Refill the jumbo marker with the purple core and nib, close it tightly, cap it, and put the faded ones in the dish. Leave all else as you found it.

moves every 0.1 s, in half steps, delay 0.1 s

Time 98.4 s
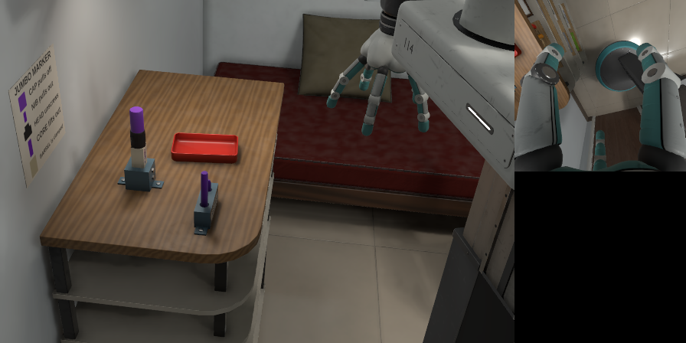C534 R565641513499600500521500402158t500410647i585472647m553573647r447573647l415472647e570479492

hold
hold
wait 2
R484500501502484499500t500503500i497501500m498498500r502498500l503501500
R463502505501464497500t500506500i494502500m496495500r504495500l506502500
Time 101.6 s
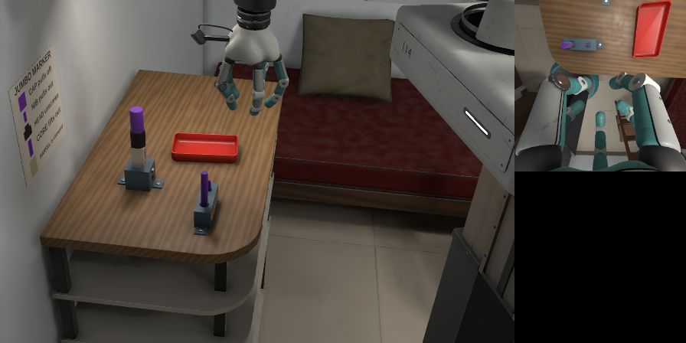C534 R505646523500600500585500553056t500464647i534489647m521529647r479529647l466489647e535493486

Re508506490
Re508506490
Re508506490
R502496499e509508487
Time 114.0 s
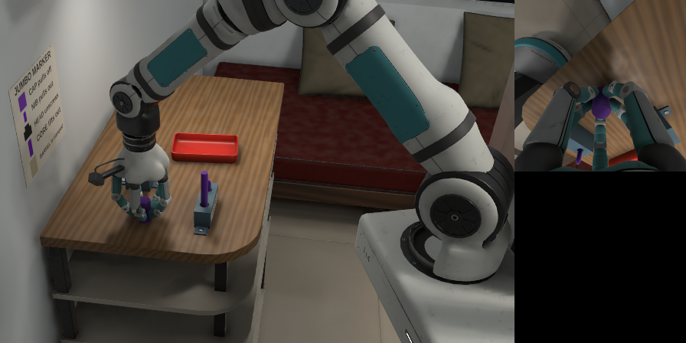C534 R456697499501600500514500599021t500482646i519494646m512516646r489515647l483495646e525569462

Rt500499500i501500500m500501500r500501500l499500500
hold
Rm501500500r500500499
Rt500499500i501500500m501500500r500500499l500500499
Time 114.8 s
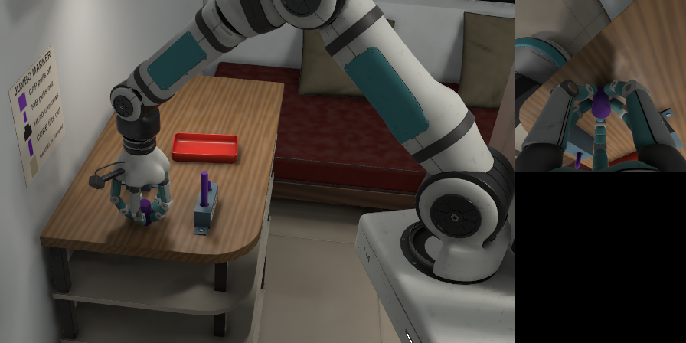C534 R456697499501600500514500599034t500475647i525492647m515521647r486520647l478493646e524569462

Ri501500500l497499500
Rl499500500
hold
hold
R503480501
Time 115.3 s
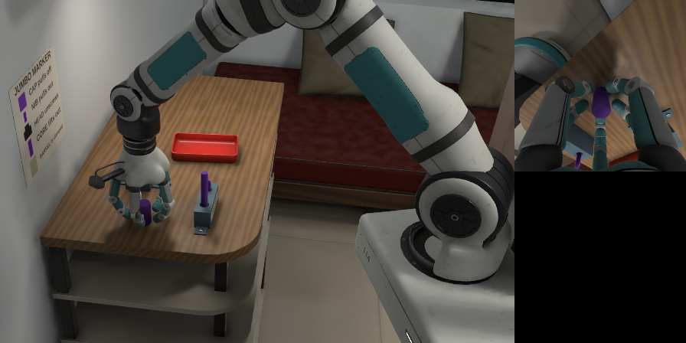C534 R456697499501600500514500599040t500472647i527492647m517523647r484523647l473492646e524569462

R503462501
R502450499
R502448499500502500500t500499500i501499500m500501500r499501500l499499500
R499442503500506500500
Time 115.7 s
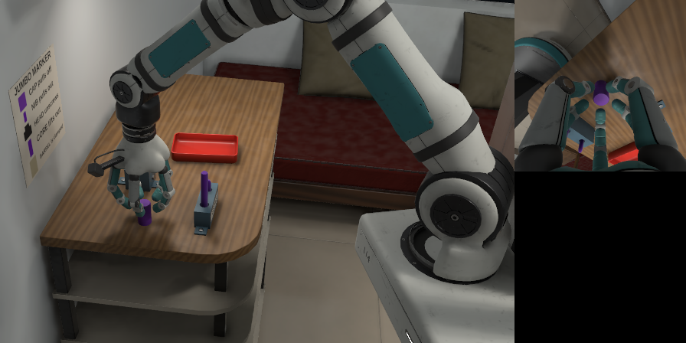C534 R456688499500600500514500599040t500472647i527491647m517523647r484523647l473491646e528565460

R500436507500512500500
R498422515500524500500
R496408524500534500500
R497406533500540500500
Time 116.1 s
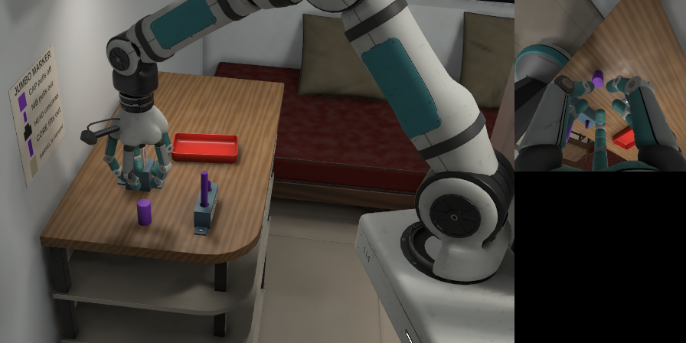C534 R455671502500600500531500595042t500471647i528491647m517523647r483524647l472491647e533561459

R495414541500542500500
R489430554500546500500
R487446570500548500500
R484468583500548500500
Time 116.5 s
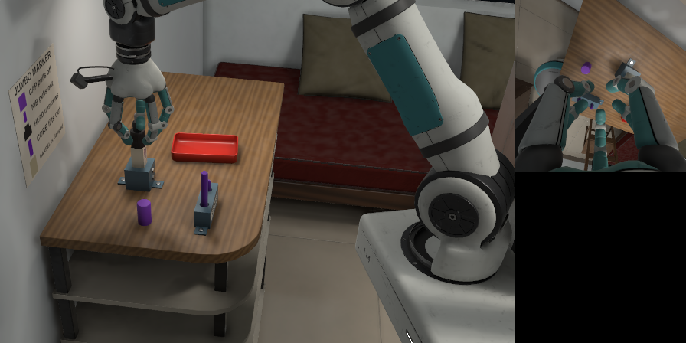C534 R453656514500600500561500579042t500471647i528491647m517523647r483524647l472491647e534562462

R484482588500546500500
R486492572500536500500
R491496550501526502500
R499498524
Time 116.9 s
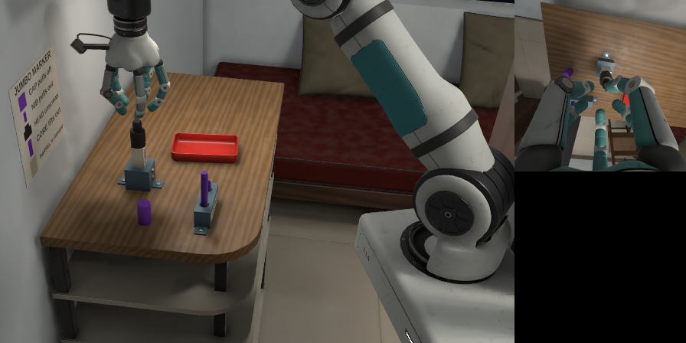C534 R449654530500600499581500559042t500471647i528491647m517523647r483524647l472491647e529570471

hold
R501498497502500499500
R501498497
hold
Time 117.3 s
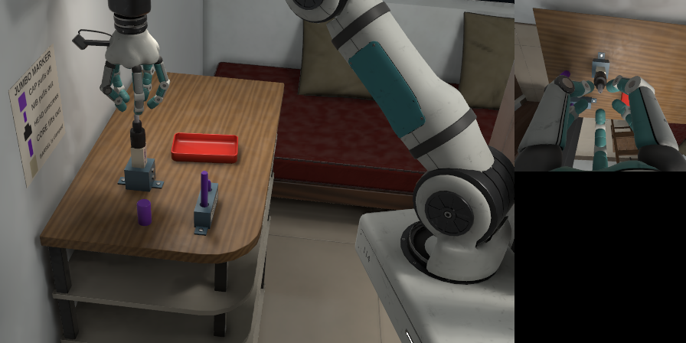C534 R449654531501600500582500557042t500471647i528491647m517523647r483524647l472491647e529571471

R503500498t500502500i498501500m499498500r501498500l501501500
R503514498t500505500i495502500m497495500r503496500l504502500
R502530499t500505500r503496500
R502534499t500505500i495502500m497495500r503495500l505501500
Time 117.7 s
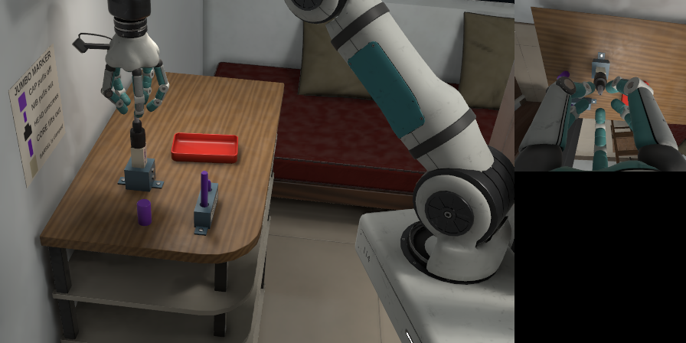C534 R449657531501600500582500557034t500475647i524492647m514520647r485521647l475492647e528571472

R502528499t500504500i495502500r503496500l505501500
R503514498t500501499i498501499m499498499r501498499l501500499
Rt500505498i493502497m495494497r504494497l506502497
Rt500501500i499500500m499499500r501499500l501501500
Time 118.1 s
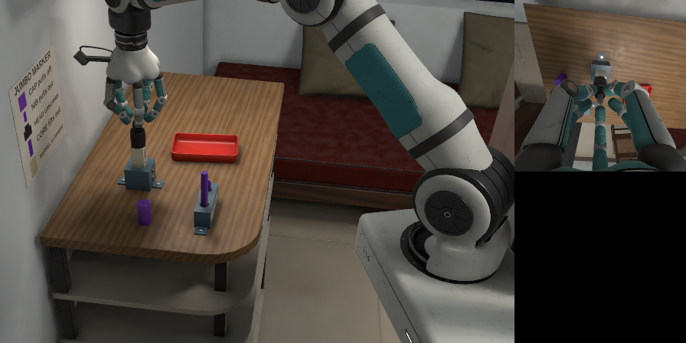C534 R449662531501600500582500557025t500479646i519494646m512516646r488517646l479493645e528572472

Rt500501500i499500500m499499500r501499500l501501500
Rt500504498i494502497m496495497r504495497l506502498
Rt500502501i499500501m499499501r501499501l501500501
Rt500503501i498501501m499498501r501498501l502500501
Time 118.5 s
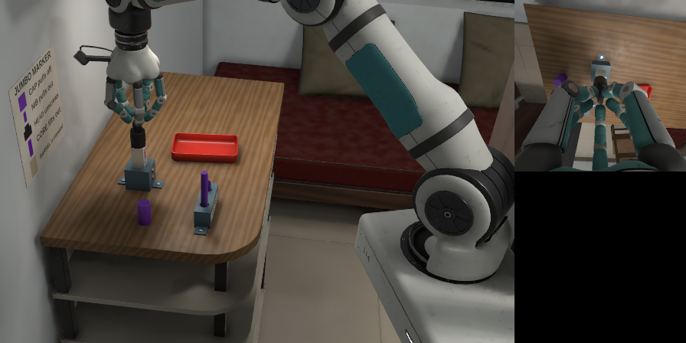C534 R449662531501600500582500557017t500482645i516495644m509513645r490513645l483495645e528572472

Ri499500502m499499502r501499502l501500502
Rt500504500i496501500m498497500r502497500l503501500
Rt500505500i496501500m497496500r503496500l504502500
Rt500505500i495502500m497496500r503496500l505502500
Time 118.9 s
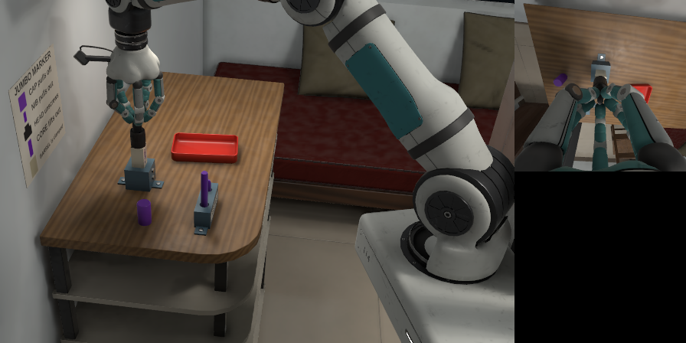C534 R449662531501600500582500557011t500486646i513495646m508511647r492511647l485495646e528572472

Rt500505500i496502500m497496500r503496500
Rt500499500i495502500r503496500l505501500
Ri499500500m500499499r504495500l506502500
Rt500499499i499500499r501499499l506502499
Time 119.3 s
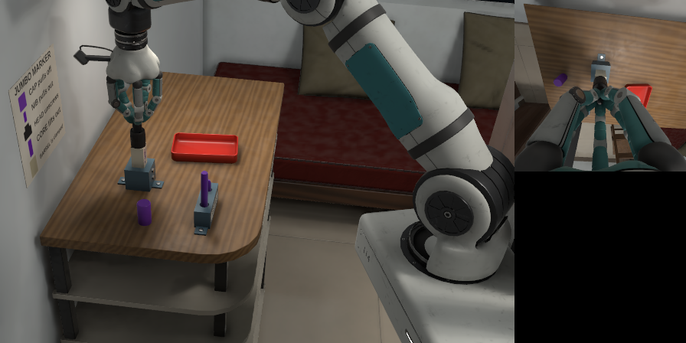C534 R449661531501600500582500557008t500487647i511496648m507509648r494509648l489496648e528572472

Rt500503499i495502498m497496498r503496498l504501498
Rt500508496i488504494m492490494r507490493l510503493
Rt500511494i484506490m490487491r510486490l514505490
hold
Rt500509495
Ri485505491m491487491
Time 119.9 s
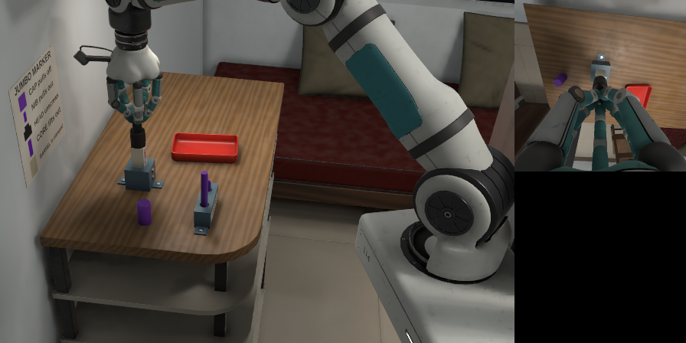C534 R449662531501600500582500557004t500489646i510496647m506508647r495508647l490497647e528572472

Rt500509495r510486490l514505491
Rt500510495i484505490m490487490r510486489
hold
R502496499t500510494i483506489m490486489l515505490
R502486499r511485488
R502476499t500511494l516505490
R503470498t500512493i481507487m489484488r512484487l517506488
R503470498i480507487
R504474500501500502500m488484487r512483486
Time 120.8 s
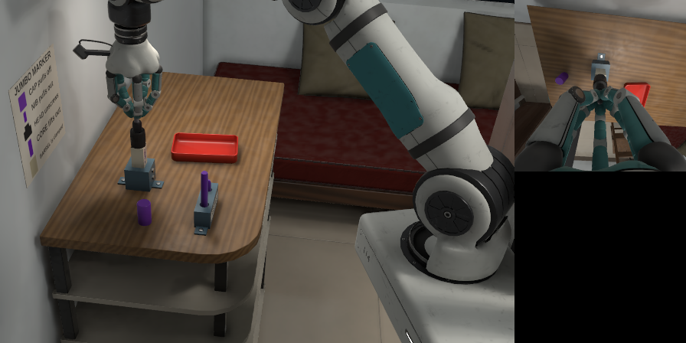C534 R449657531500600500582500557004t500489646i510496647m506508647r495507647l491497647e528571471

R508480505502502503500
R520500516503504505500
R532522529505508508500
R546540544510510512500
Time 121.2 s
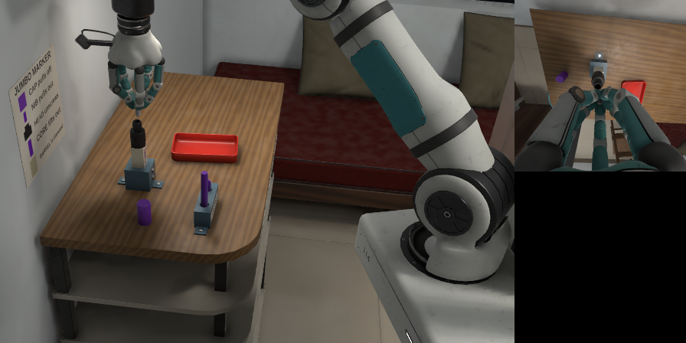C534 R451656534498600502583501556004t500489646i510496647m506508647r494507647l490497647e532568471

R557550554514512515500
R561558556515514517500
R561558556515516517500
R561558556517516515500
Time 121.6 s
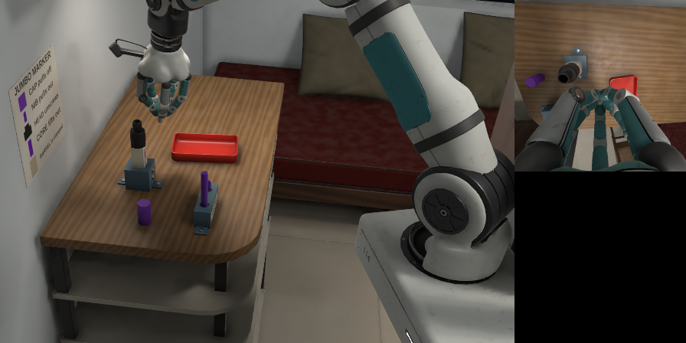C534 R461666544488599511587505549004t500489646i510496647m506508647r494507647l490497647e537565473

R561556556517514515500
R560556554517514515500
R556552552516514514500
R543540539514510510500
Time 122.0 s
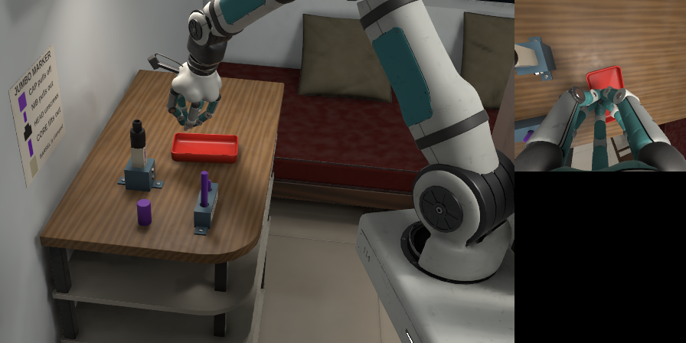C534 R476680559478594526592511538004t500489646i510496647m506508647r494507647l490497647e544565478

R530526526510506505500
R516512511507504503500
hold
Rt499513492m489483487r512484487l516506489
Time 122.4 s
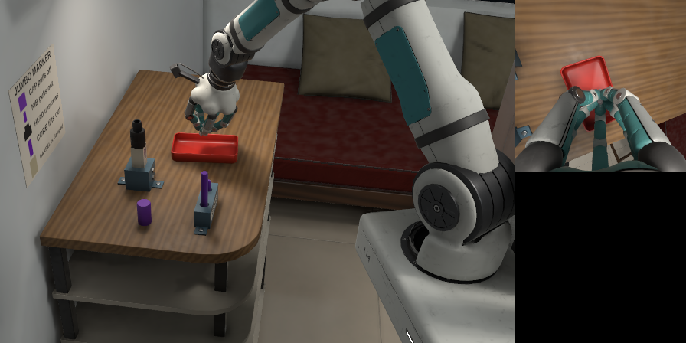C534 R481686564475591532593513535004t500489646i510496647m506508647r494507647l490497647e545565480

hold
hold
R502498499
R500506500
R500520500
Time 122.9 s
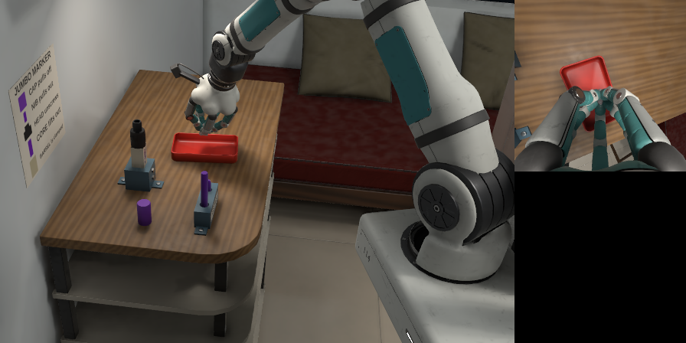C534 R481686564475591533593513535004t500489646i510496647m506508647r494507647l490497647e544566480

R500530500
R502532499
R501526497500500500500
R501518497
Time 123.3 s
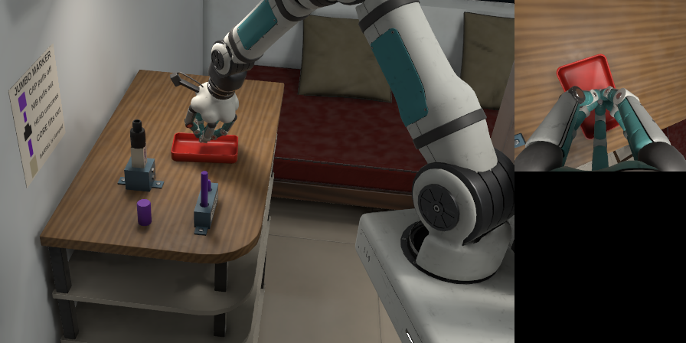C534 R481693565475591532593513535004t500489646i510496647m506508647r494507647l490497647e542569483

R502508499t500507496i489503494m494491494r506491494l508503495
Rt500499500i499500500m500499500r500499500l501500500
Ri501500500m500501500r500501500l499500500
Rm500501500
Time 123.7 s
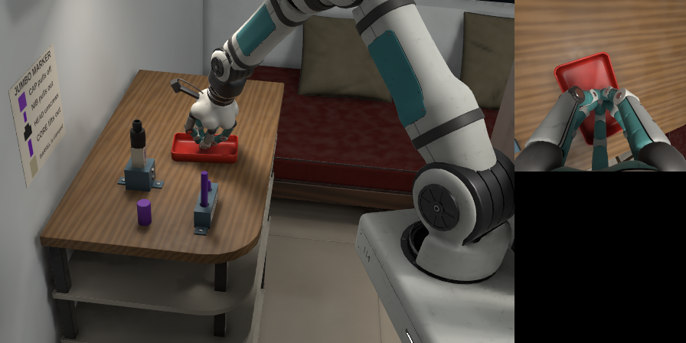C534 R481695565476591532593513535006t500487647i511496648m507508647r494508648l489496647e542570483

Rt500500499i500500499m500500499r500501499l500500499
Rt500499499i501500499m501500499l499500499
Rt500495499i505498499m503504499r497504499l495498499
Rt500491500i509497499m506508499r494508499l491497499
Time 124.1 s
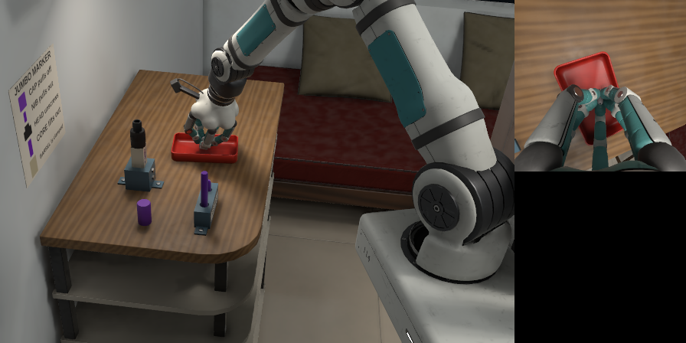C534 R481695565476591532593513535009t500486646i513496647m507510647r493510647l488496647e542570483

Rt500493501i507498500
Rt500497501m503505500l495499501
hold
hold
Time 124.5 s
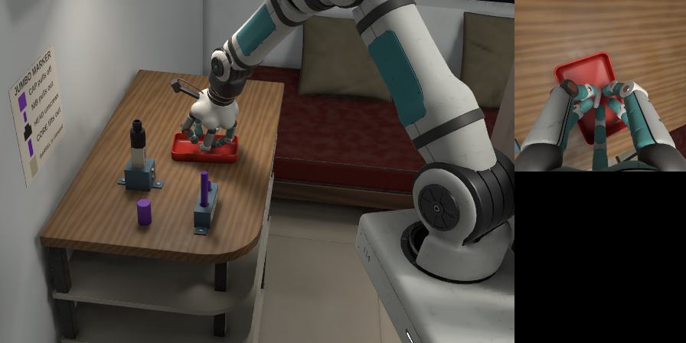C534 R481695565476591532593513535026t500479647i520493647m512517646r488517646l480493646e542570483

hold
hold
R501480497
R501462497t500498500i502500500m501501500r499501500l499499500
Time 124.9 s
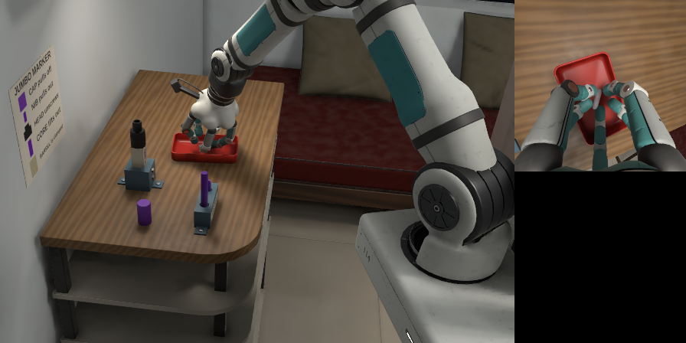C534 R481694564476591532593512535026t500479647i520493647m512517646r487517646l480494647e542569483

R495454492496504500500t500495500i505499500m503504500r497504500l496498500
R487456482491510501500t500492500i508497500m505507500r495507500l492497500
R472448470485520502500t500491500i509497500m506508500r495507500l491497500
R459436457479528501500
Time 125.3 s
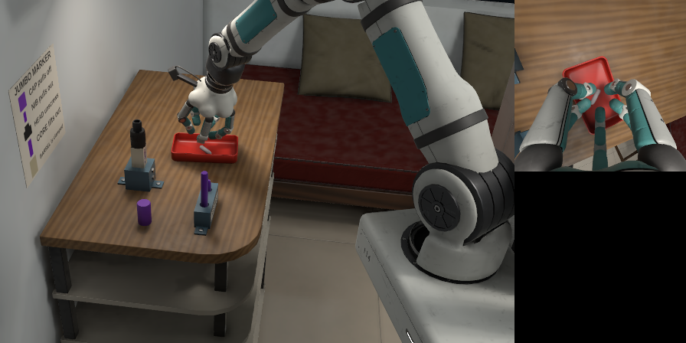C534 R478685562477593529595515529038t500473647i525492647m516522646r484522646l475491647e543565479

R451428448476534499500
R448424447475536497500
R448424447475538494500
R449426445477538493500
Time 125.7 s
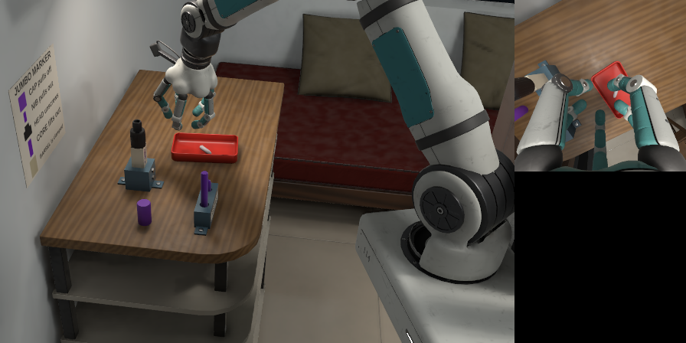C534 R467669551484597518599516501048t500468647i530490647m519526646r481525646l470490647e540564473

R447434441479536492500
R444448441480536491500
R445472442484532489500
R450494446486528490500
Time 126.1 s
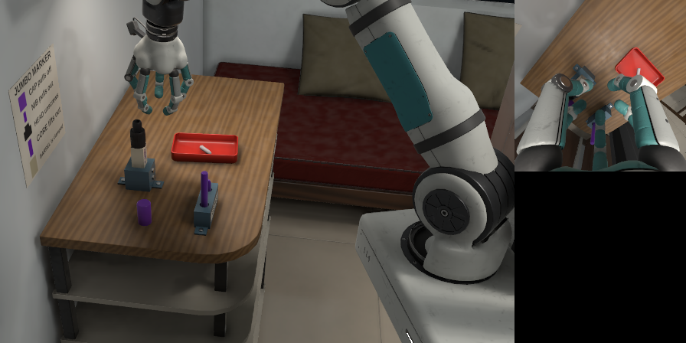C534 R455657538494600506596508472048t500468647i530490647m519526646r481525646l470490647e533567471

R467510462490522492500
R484514479494516494500
R497510492498510497500
hold
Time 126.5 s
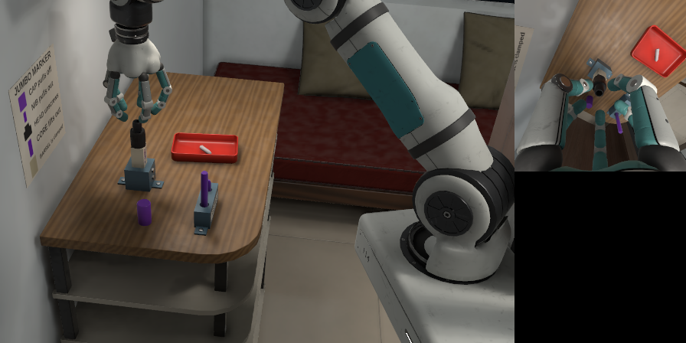C534 R449659531500600500590499457048t500468647i530490647m519526646r481525646l470490647e528572472

R502498499
hold
R502500499t500502500i498501500m500499500r501499500l502501500
R502514499t500501500i499500500m499499500r501500500l501501500
R502532499499500503500t500505498i493502498m497496498r504495498l506502498
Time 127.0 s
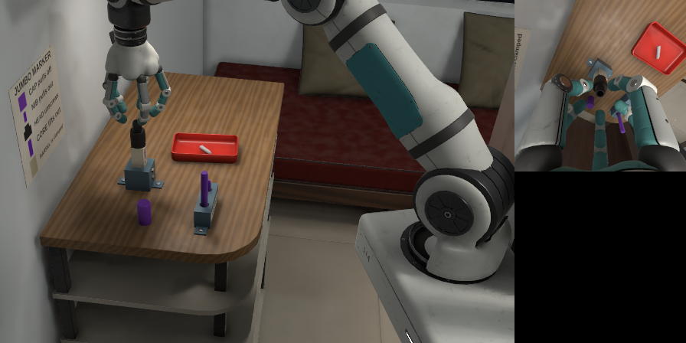C534 R449660531501600500590500456047t500469647i530490647m519526646r482525646l470490647e528572472

R503544498t500502500i498500500m500500501r500499500l502501500
R503544498t500499500m500500501
R502538499t500504499i494502498m496495498r504495498l507502498
R502526499t500500501i501500500m499498500r500500501l499500500
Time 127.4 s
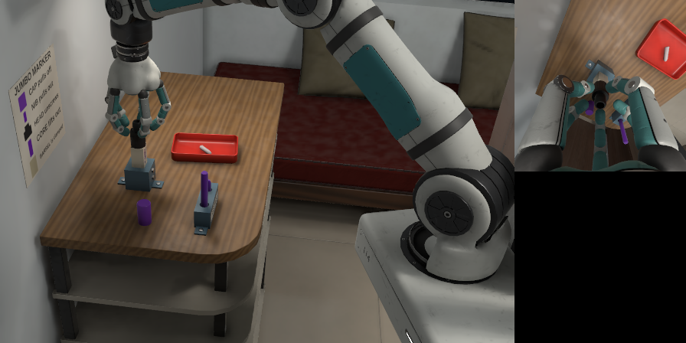C534 R449670531500600500590500456043t500471646i527491646m518525647r483523646l473491646e526574473

R503512498t500500501
Rt500498501l496499501
Rr499501500
R502498499t500502500i499500501m499499501r501498500l501500501
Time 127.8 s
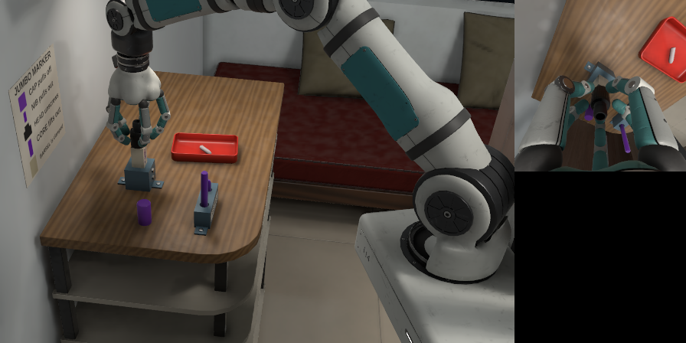C534 R449672531499600500590500456041t500471647i527491646m517523646r483523647l473491646e526575474

R502498499t500506500i496501500m497497500r503496500l504501500
Rm497496500r503496500l505501500
Rt500506500i495502500m496495500r503496500l505502500
Rt500506500i496502500m497496500r503496500l505502500
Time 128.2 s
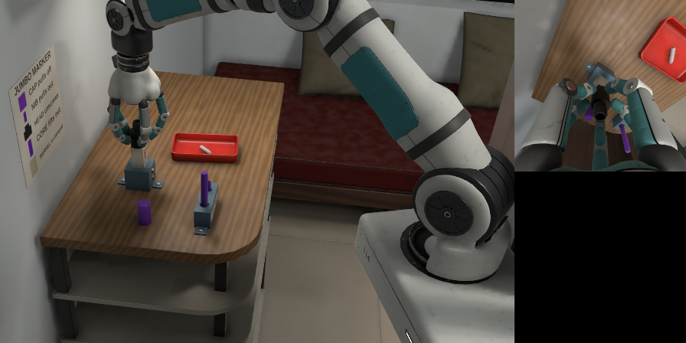C534 R449672531499600500590500456031t500477647i524492647m514519647r486519647l477492647e526575474

Rt500506500i496502500m497495500r503496500l505502500
Rt500500499i495502500m498497500r501499500l505502500
Rt500502499i499500500m499498499r502498499l501500500
Rt500509496i492502496m494492495r506491495l508502496
Rt500515493i484505491m489485490r511485490l516505490
Rt500518490i479507487m486481486r514481486l521507486
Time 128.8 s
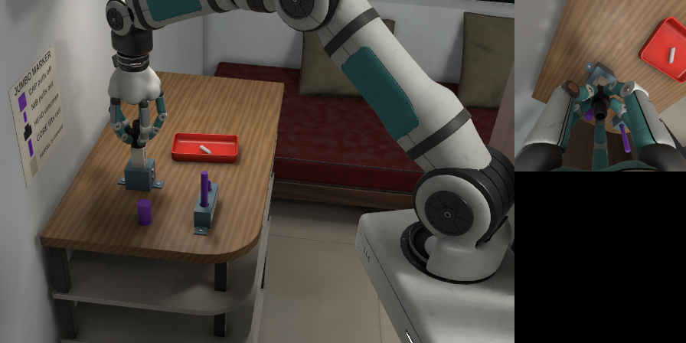C534 R449672531499600500590500456026t500480647i520493647m513517647r487517647l480494647e526575474

Rt500517491l520507488
Ri481506488m487482487r513481487
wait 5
R503494498
hold
Rr512481487
hold
R502494499500494500500
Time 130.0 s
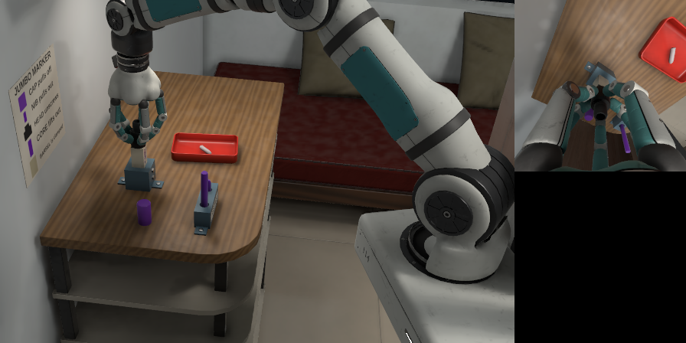C534 R449673531499600500590500456024t500481647i519494646m512517647r488517647l481494646e526575473

R502494499500468500500
R503494498500440500500
R503494498500418500500m489480487l519509488
R503494498500404500500i481504490m491479488r515483488l518512488
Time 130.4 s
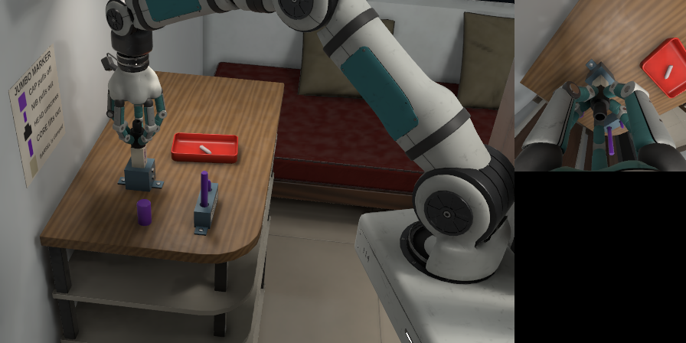C534 R449673531500600499600500495024t500481647i519496645m509518646r485515647l482491646e526575474

R503494498501398502500
R503494498501398502500
R503494498502398499500
R502494499502398499500
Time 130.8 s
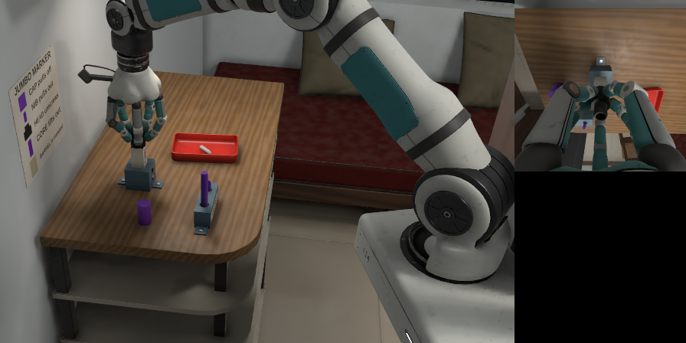C534 R449672531500600500575500566024t500481647i519494646m512517647r488517647l481494646e526575473

R502494499500400500500
R503494501498400501500
R503494501501400502500
R502494499501400502500
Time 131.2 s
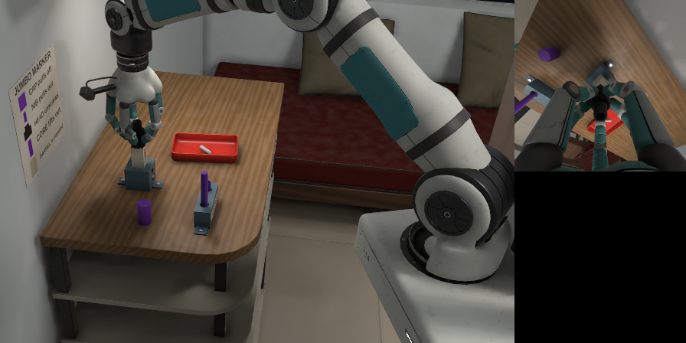C534 R449672531500600500509500600024t500481647i519493646m512516647r488517647l481494646e526575473

R502492499500398500500
R502492499500398500500
R502492499501400502500
R502492499501400502500
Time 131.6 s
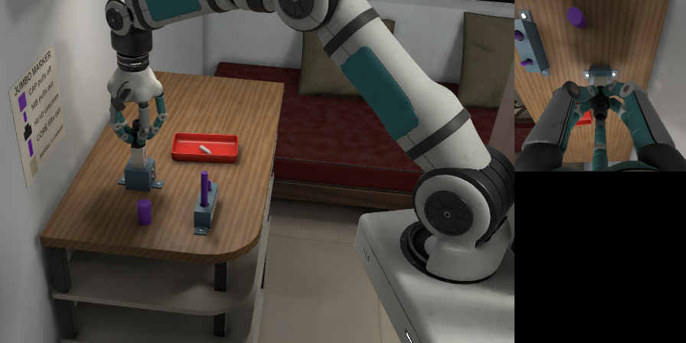C534 R449672531500600500438500578024t500481647i519493646m512517647r488517647l481494646e526575473

R500492500500398500500
R500492500500398500500i481507488r512481487
R502492499501400502500
R502492499501400502500
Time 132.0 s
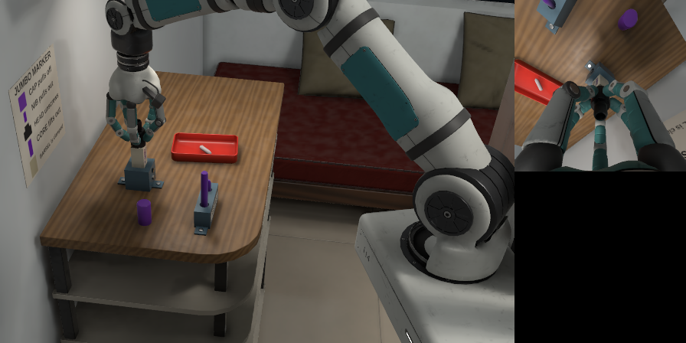C534 R449672531500600500401500514024t500481647i519494646m512516647r488517647l481494646e526575473

R502492499500398500500
R501492497500398500500
R501492497501400502500
R501492497501400502500
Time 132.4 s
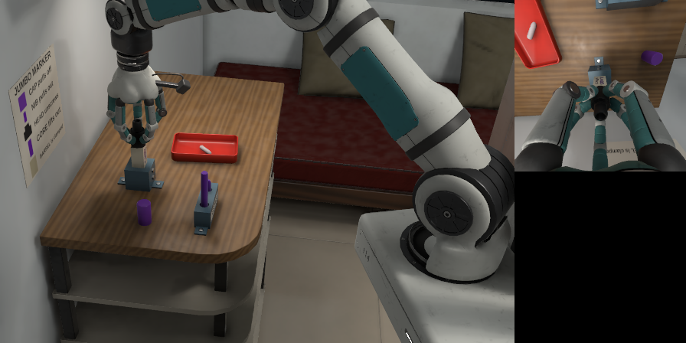C534 R449672531500600500419500441024t500481647i520494646m512516647r488517647l481494646e526575473

R501492497500400500500
R501492497500398500500
R502490499501398502500
R502490499501400502500
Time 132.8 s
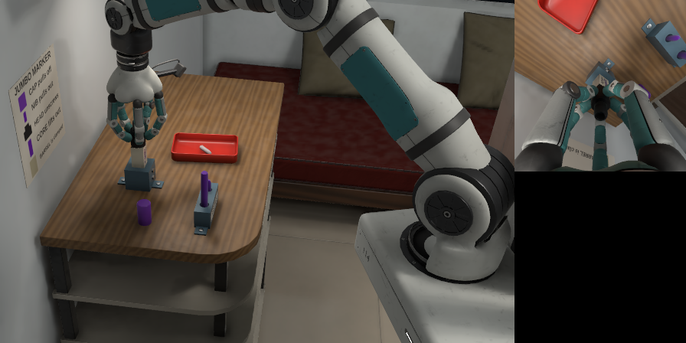C534 R449672531500600500482500402024t500481647i520494646m512517647r488517647l481494646e526575473

R502490499500400500500
R502490496500400500500
R502490496501410502500
R503490498501428502500
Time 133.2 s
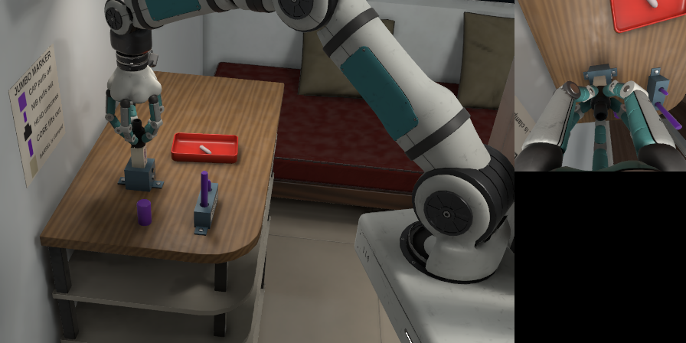C534 R449672531500600500552500415024t500481647i520494646m512517647r488517647l481494646e526574473

R503490498500458500500
hold
R503490498500498500500
hold
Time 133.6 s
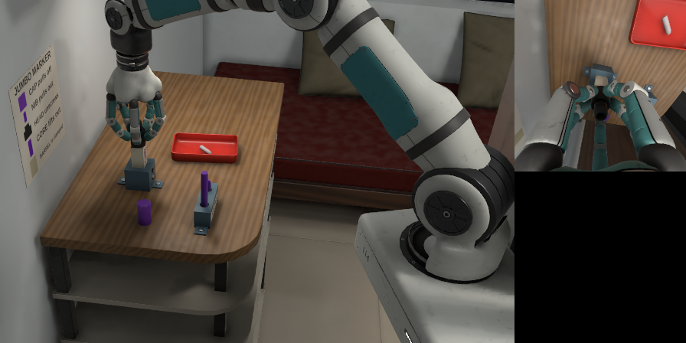C534 R449672531500600500567500426024t500481647i520494646m512517647r488517647l481494646e526575473

Rt500512493i485505491m491485490r509485491l514507491
Rt500504498i495502497m497495497r503495497l505502497
Rt500499500i501500500m500501500r500501500l499500500
hold
Rm501500500r500500499
Rt500500499i500500499m501500499r499500499l500500499
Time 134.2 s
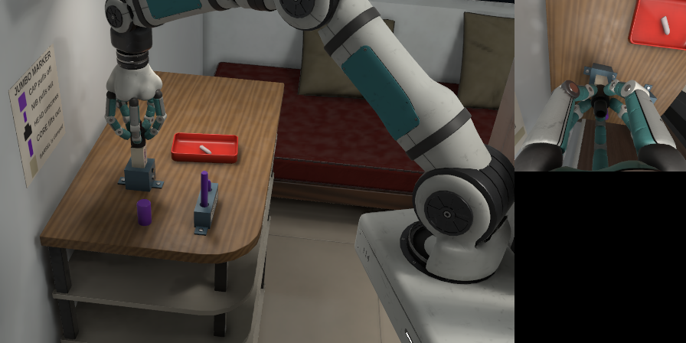C534 R449671531500600500567500426028t500478648i521493647m513518647r487519647l479493647e526574473

Rt500498499i502499499m502502499r498502499l498499499
R502500499t500493499i506498500m503504500r496505500l494498500
Rr497504500
Rt500497500i503499500m501502500r499502500l497499500
